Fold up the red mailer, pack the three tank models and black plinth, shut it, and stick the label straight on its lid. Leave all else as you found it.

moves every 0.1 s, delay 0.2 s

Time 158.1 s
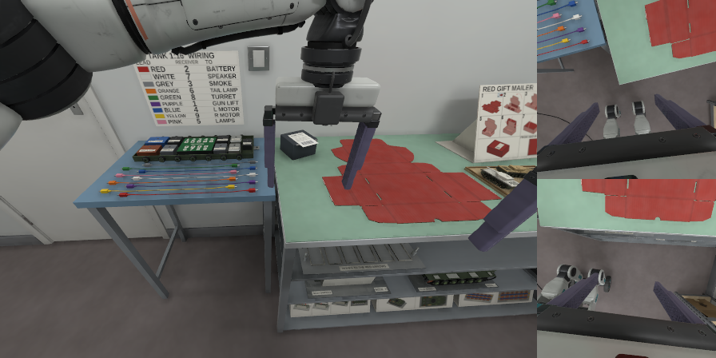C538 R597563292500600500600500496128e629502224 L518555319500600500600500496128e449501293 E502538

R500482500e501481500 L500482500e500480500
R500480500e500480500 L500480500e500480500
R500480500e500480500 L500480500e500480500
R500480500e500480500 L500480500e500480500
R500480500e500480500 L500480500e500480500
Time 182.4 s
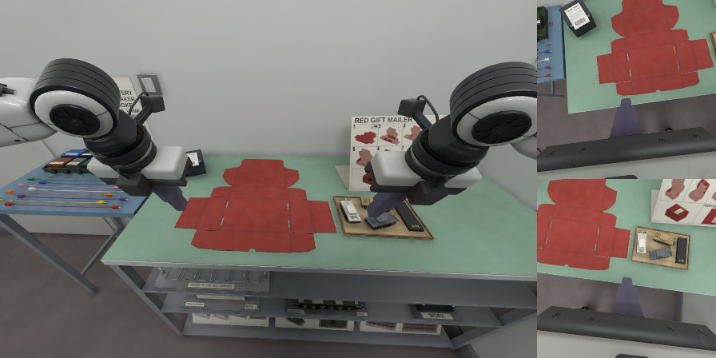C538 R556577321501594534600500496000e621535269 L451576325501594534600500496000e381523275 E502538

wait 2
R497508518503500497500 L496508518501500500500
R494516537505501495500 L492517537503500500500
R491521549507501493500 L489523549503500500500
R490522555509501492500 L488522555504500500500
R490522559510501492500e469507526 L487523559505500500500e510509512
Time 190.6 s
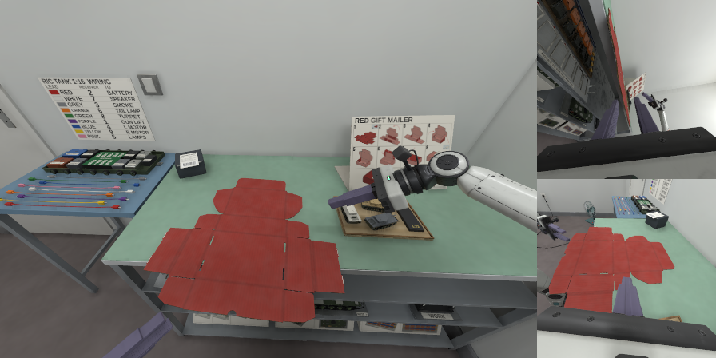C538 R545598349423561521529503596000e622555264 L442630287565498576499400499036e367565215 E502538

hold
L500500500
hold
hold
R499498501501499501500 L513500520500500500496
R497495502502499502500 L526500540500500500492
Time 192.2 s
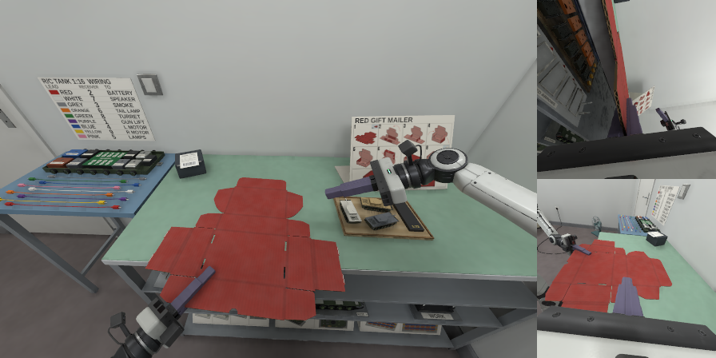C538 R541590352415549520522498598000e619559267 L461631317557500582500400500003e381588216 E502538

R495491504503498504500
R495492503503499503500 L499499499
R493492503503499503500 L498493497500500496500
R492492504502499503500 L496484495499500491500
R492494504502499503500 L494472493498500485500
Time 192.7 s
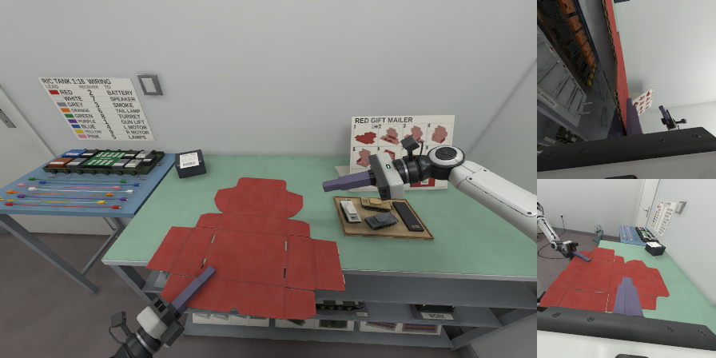C538 R538585354411542520519494598000e617560269 L461631317557500582499400500003e380587216 E502538

R492494504502499503500 L492463491499500480500
R491495503502499502500 L491460489499501477500
R490496503502499502500 L491462489499501478500
R490497504e496499505 L493469491499501483500
R488499504e496498505 L496478494500501488500
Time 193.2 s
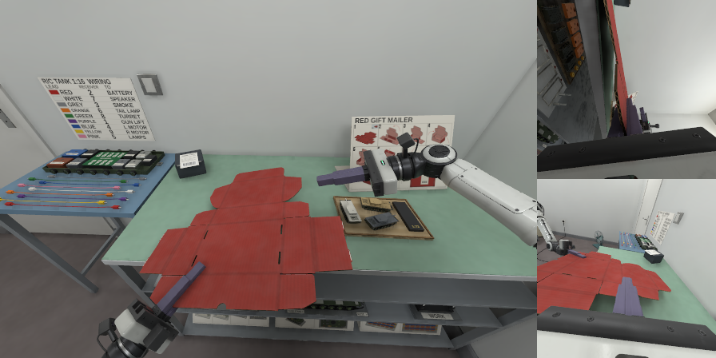C538 R533582356409537519517491598000e614562271 L457614312555485582467406505003e374579215 E502538

R480504504501500500500e492502508 L498489498500501493500
R471511505e488506509
R462517506501500500500 L500499500501500500500
R456521506502501500500
R457519506
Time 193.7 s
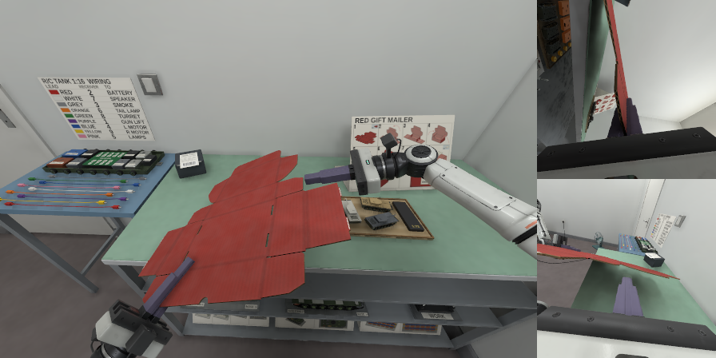C538 R524584358408535519516490598000e610562275 L455606310553478582453412507003e373577216 E502538

R463513506 L500500500
R474499506497499501500 L501502500499501501500
R483488505493498503500e484492514 L502503500497502502500
R491487504492497505500 L502504499495504503500
R495491501493497506500 L503507499491505504500
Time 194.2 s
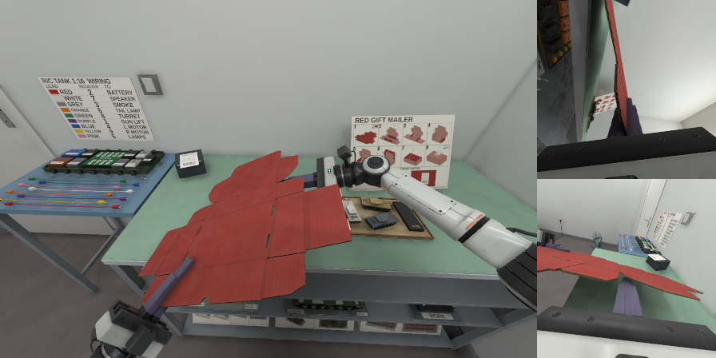C538 R503590362408534518516492598000e597566283 L455606310554479582455411508003e372576216 E502538

R497493500492496506500 L504510500487507506500
R498493499490495506500 L504512499484508508500
R497491494486493505500 L505516499482509511500
R497491488483491503500 L505521498481509513500
R503504481482489499500 L505528499485506516500
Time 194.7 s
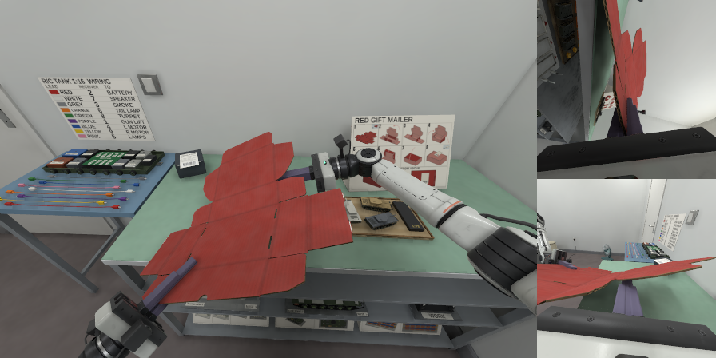C538 R501587362404528504508511599000e588565288 L457609310562495579461412525006e367566220 E502538

R509521476484488495500 L506533501491503519500
R511531473490489490500 L506533501496501519500
R510536472496491486500 L505532502499499517500
R508538477501493484500e513499496 L503529505503498513500e519532479
R506537484504495485500 L500526508505497511500e519529486
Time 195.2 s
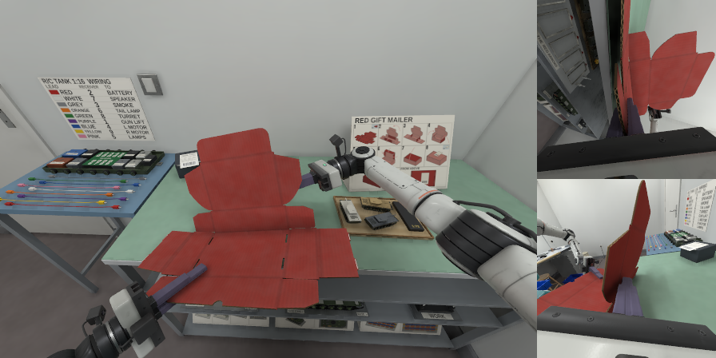C538 R504594351408534479492536593000e581562291 L460621311562520575486408536006e370572216 E502538

R503529490505496488500 L498521509504496508500e516523489
R503525493505498491500 L498518507501497505500e513518491
R503520496505499493500 L497516506499497504500e511514491
R502516497504500495500 L497514506498497503500e510511492
Le508508492
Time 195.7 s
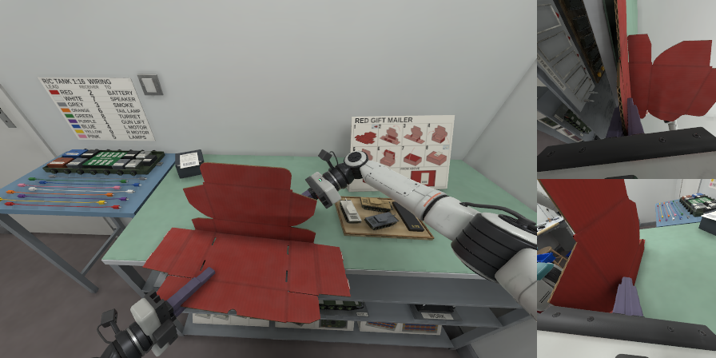C538 R507609344419555477493530595000e587562290 L462629314557517580500402521006e376582214 E502538

R500505499
L497509503494498501500
hold
L497509502
R500503500501501499500 L497509502495498501500
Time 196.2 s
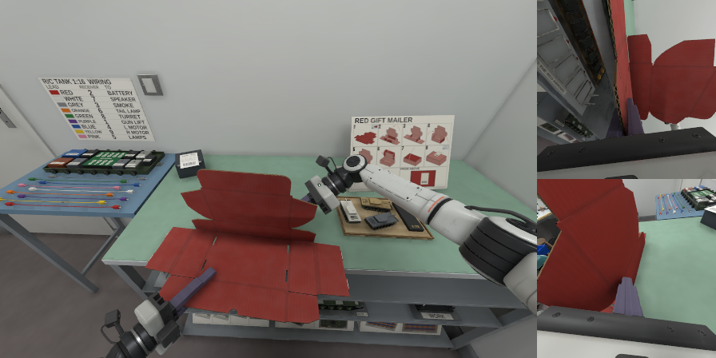C538 R507612343421557478494528596000e588562289 L462630315556516581501402519006e377583214 E502538

R501503495505504497500 L497509502497498500500
R501503489510508495500 L497508502500498500500
R500503484512509494500 L497506502502498500500
R496504481510507492500 L497506502503498500500
R491506480507504489500 L497506502504497499500
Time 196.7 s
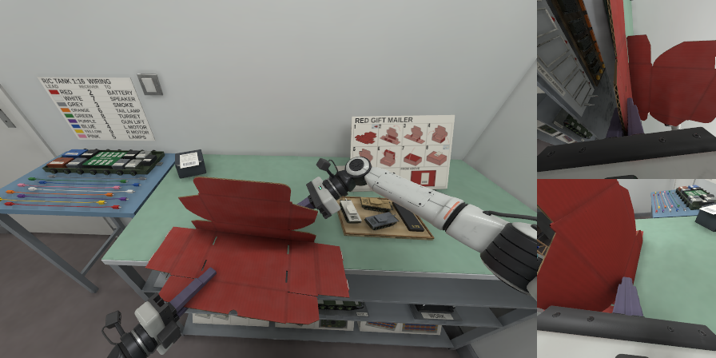C538 R507612341423562488501520598000e597562285 L462630315556513582501401515005e377583215 E502538

R490509480506503488500 L497505502505497499500
R492512480506502488500 L498503502504498499500
R495514482505502489500e500486504 L499501502503498499500
R496516484504502491500 L500500502503497499500
R496525482503501493500
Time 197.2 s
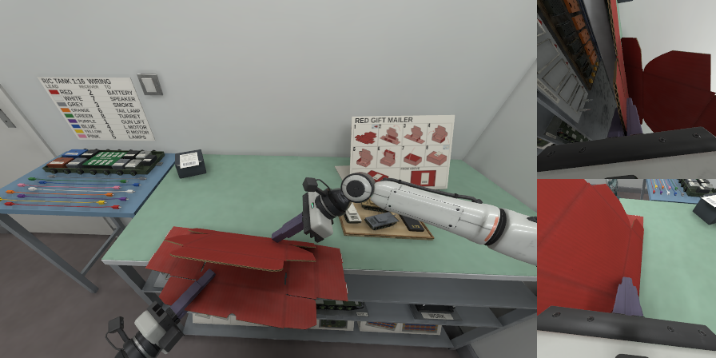C538 R504616332436577506512502599000e605556281 L461631315557502582499400502003e378585218 E502538

R496533481501500494500
R497532483
R497528484
R498526485495499498500
hold
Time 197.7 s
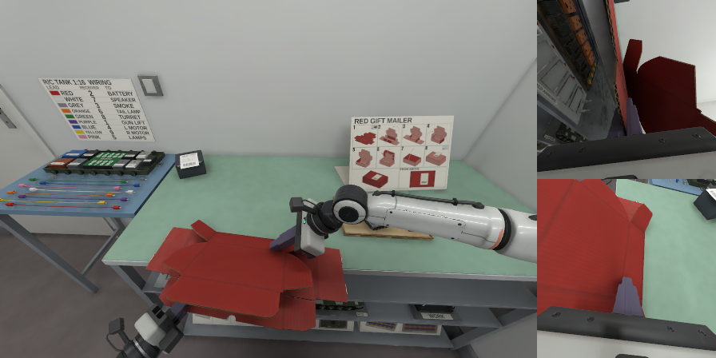C537 R503621329445582518516490598000e605554283 L461631315557500582499400500003e379586219 E502538

hold
hold
hold
hold
hold
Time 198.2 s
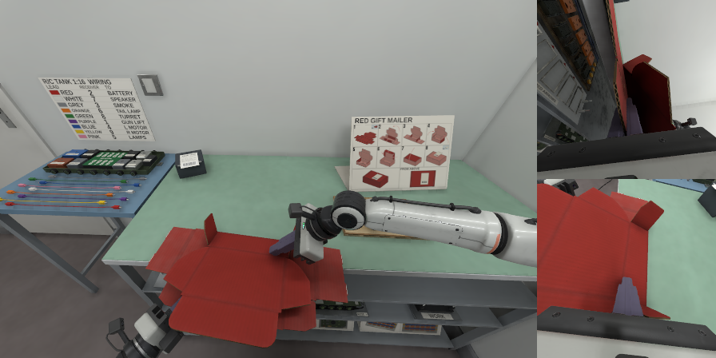C538 R503624327446582517516490598000e605555282 L461631315557499582499400500003e379586219 E502538

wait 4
R499511493
R500497500493497504500
R502481509490496509500 L501500504499497499523
R505472519489496515500
R508470525488495519500
R514475530490496519500 L498501502499498500500
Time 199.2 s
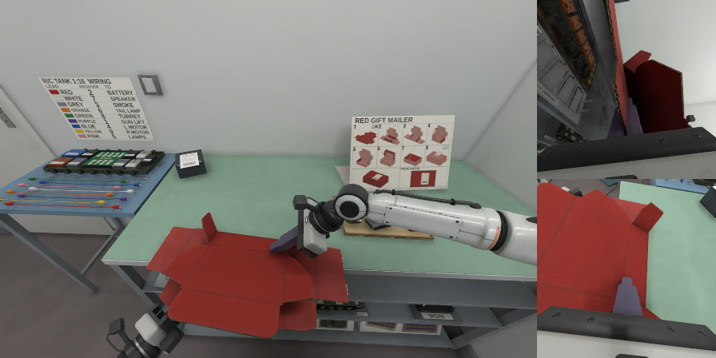C538 R503621329440580509514499599000e605555281 L461631315556500583499400500003e379586218 E502538

R516480533493497516500 L499501501497498500500
R514490530496499508500 L499501500496499500500
R509499527498501500500 L501501499495500500500
R507505524499502495500 L507501492495504501500
R509508522500503493500e486490512 L514499483495508501500
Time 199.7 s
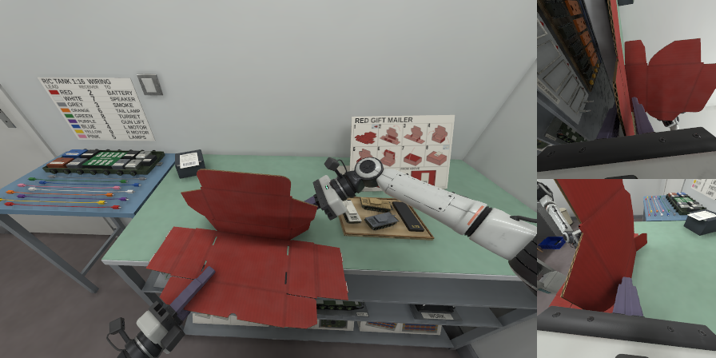C538 R510609344420560493505517598000e600561283 L461631315555503584499400504026e379586217 E502538

R516512520503507489500 L523498474497513500500
R522516519506511485500 L529498468499516499500
R525518515508513484500 L528497469500515499500
R523516512509513486500 L523498474500513499500
R515509506507508492500 L513499485500508499500
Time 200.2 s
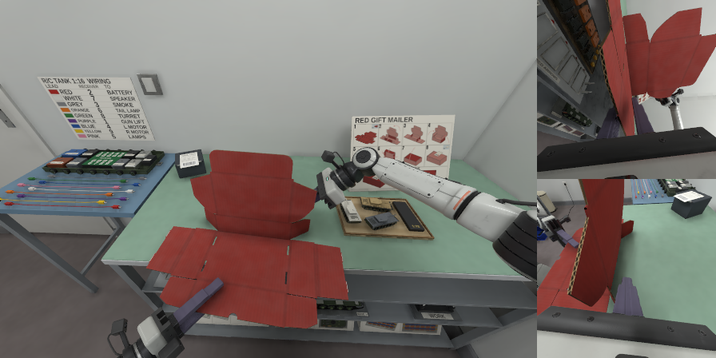C538 R517614355431573503517513598000e597556287 L470631305568509572501401511026e375581220 E502538

R505503502 L504500495
R500501500500500499500
hold
hold
R499503499 L499500501500503500490
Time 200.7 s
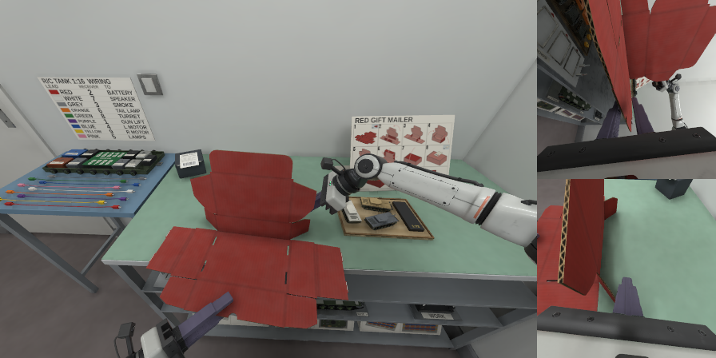C538 R524618358443580517530501595000e602553284 L477630298577508564502401511026e374580223 E502538

R498507499500501500500 L498500501500506499474
R498510499 L498500501
R497510499 L499500500500502500500
R498509498
R498508498 L500501500499500500500
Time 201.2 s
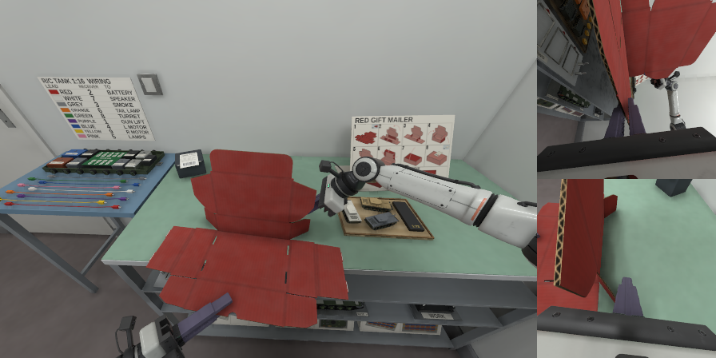C538 R523621358443580518531501595000e601555284 L476630298580507559501401510003e373578227 E502538

R498506497500501500500 L500499500494500501500
R500504495 L500497501488500502500
R510502489e513496492 L500495502482500503500
R520499480e524493484 L500494503477500503500
R521496467500503500500 L500493505470499504500
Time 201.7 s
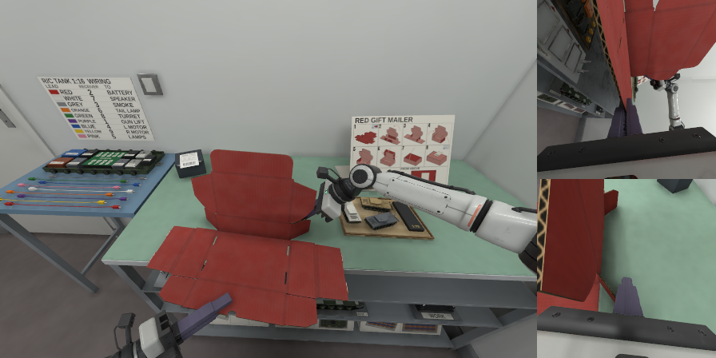C538 R523625356443580518531501595000e604556282 L476629298580515558503402522003e370573228 E502538

R516496457499506500500 L501492506464499505500
R504496460497514500500 L501492505463500505500
R494497468496521500500 L501494506465500505500
R484497472496524501500e506501492 L500496507467499505500
R476497475496525502500e497516498 L500497508468499504500
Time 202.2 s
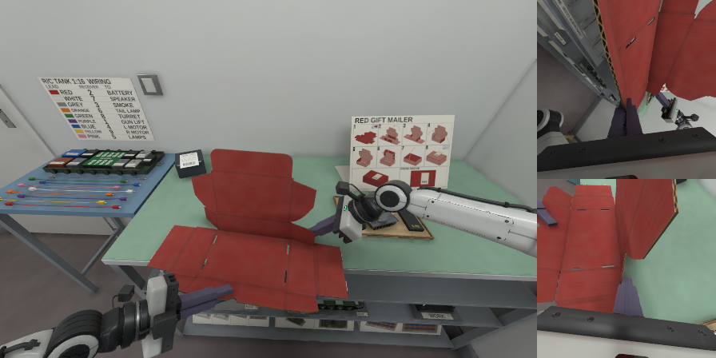C538 R529623338447581525546502589000e619551270 L476624301577551538511431572003e367566235 E502538

R470497481496526502500e486529506 L500498509469499504500
R462498494493530503500e467536521 L501500509471499504500
R456499507489535504500 L502501507474499503500
R461501517489534503500 L501501505478499503500
R471502523492529503500 L501502503483500502500
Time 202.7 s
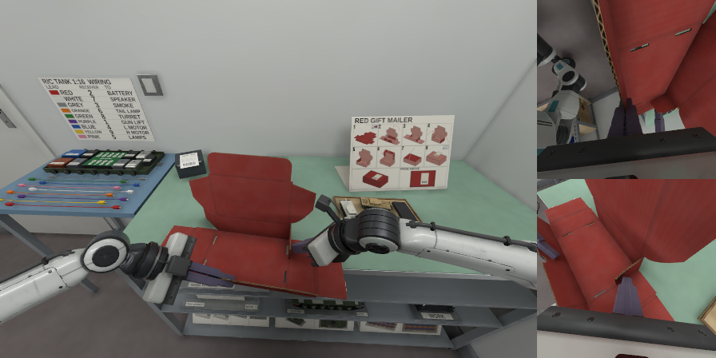C538 R516622329460582540580510560000e612561273 L477622305573569506514476596003e374574249 E502538

R483502521495520502500 L501502502490500501500
R492501512498510501500
R508498494503492500500
R524497474507474498500
R540499473510466497500
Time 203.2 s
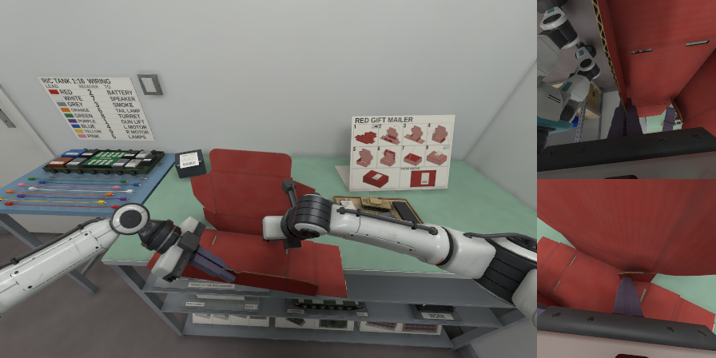C538 R503622337476587543597518517000e591568285 L477621307570571489514502599003e381577258 E502538

R548500485512464497500
R540493486502474498500e544471469
R521480476485491499500
R505471461475502497500
R499469451474506496500
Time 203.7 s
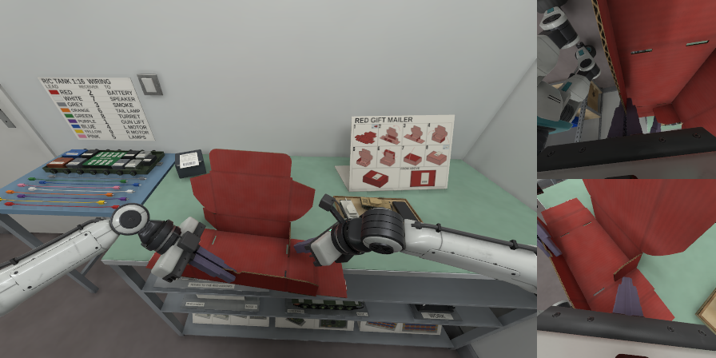C538 R523619326458584534575511565000e618556269 L477621307570571490513501599003e380577258 E502538

R498478448481505496500
R500492452
R501502460497501499500
R501507468
R500515479e505503493
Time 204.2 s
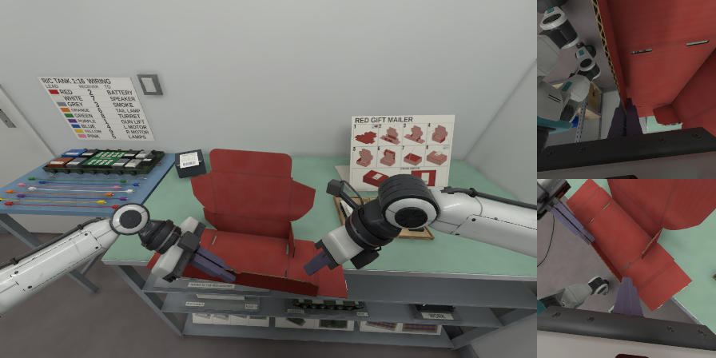C538 R523609303463592510580526555000e618551270 L478621307570571489514501599003e381577258 E502538

R500523490
R500527496
R500527499
R500519506500501500500
R501509516499504500500
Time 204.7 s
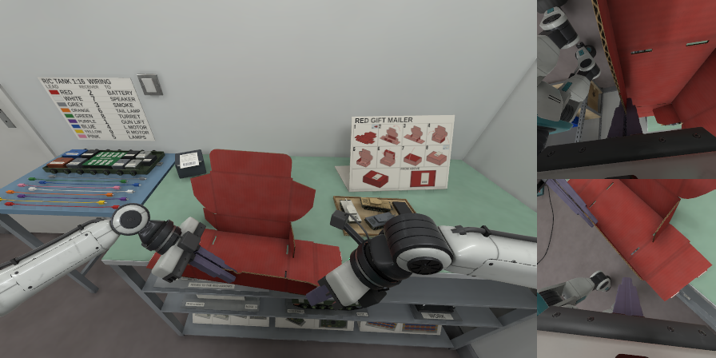C538 R524618293463593509580527554000e620555266 L477621307570571489514501599003e381577258 E502538

R501501526499507501500
R501499535499510501500
R493499539499514501500
R479500540499517501500
R465500530498518500500e465506532
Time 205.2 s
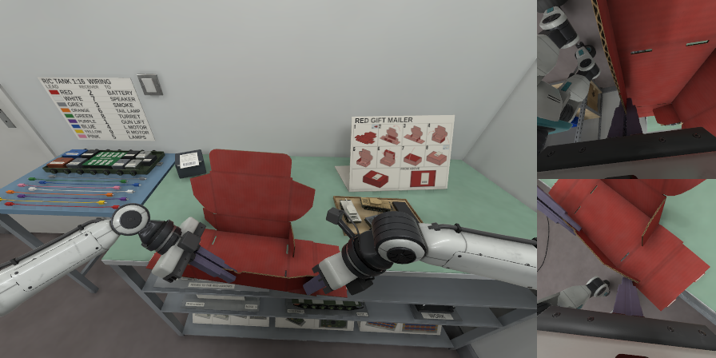C538 R524623306464592511586529543000e616558270 L477621308570571490513501599003e380577258 E502538

R457500516497518499500e458504534
R458499501497516498500e459506528
R465499491498513499500
R476500488498509499500
R488500491499505500500
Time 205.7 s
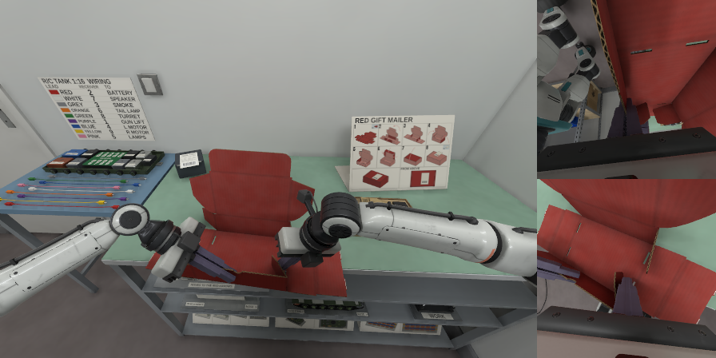C538 R506623316469594516595529515000e599560284 L477621307570571490513501599003e381577258 E502538

R506500501501498501500
R525501512502490502500
R542501511503485502500
R551500499504483502500
R556499487503492505500e555489453
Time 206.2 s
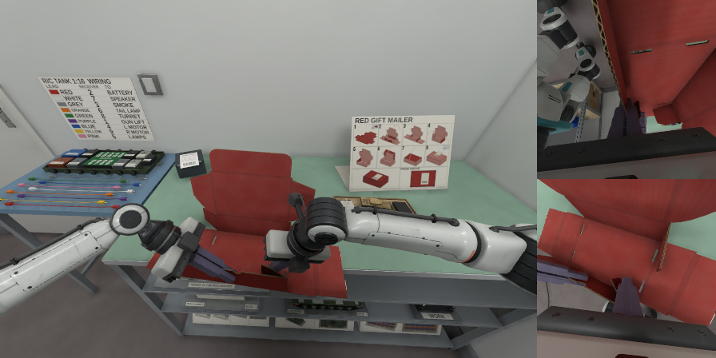C538 R507623315468593517594529516000e603561281 L477621307570571489514501599003e381577258 E502538

R558497481501507510500e558487437
R556496478499518513500e554483426
R552496478498522515500
R545502481498518515500
R538512486500511512500
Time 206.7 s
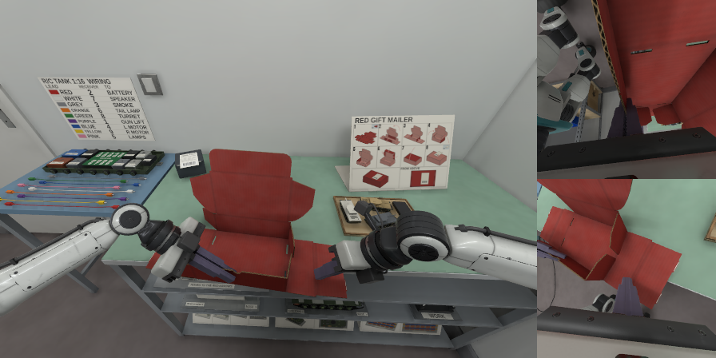C538 R537622307455586523589544512000e632552247 L477622307570570489514501599003e380577258 E502538

R531520491501507509500
R524523494501505507500
R515518496500503505500
R507508498500501502500
hold
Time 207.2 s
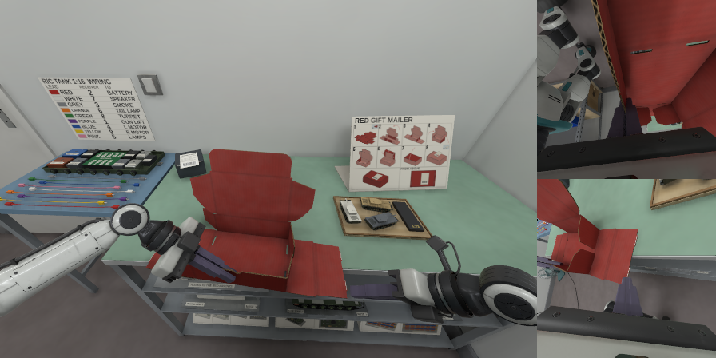C538 R553629301444577532580560497000e637546229 L477622307570570489514501599003e381577258 E502538

hold
R498503501
R493514503
R487523505
R480510506
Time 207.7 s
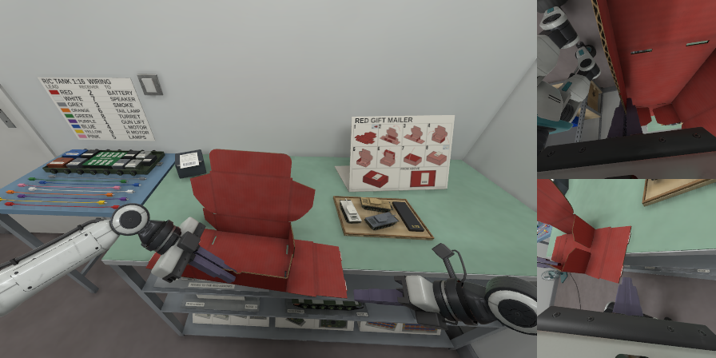C538 R554632301443576533579561497000e636547229 L477622307570570489514501599003e381577258 E502538

R477490506
R483477505
R485472502501498502500
R489472502501498504500
R495473504500499504510
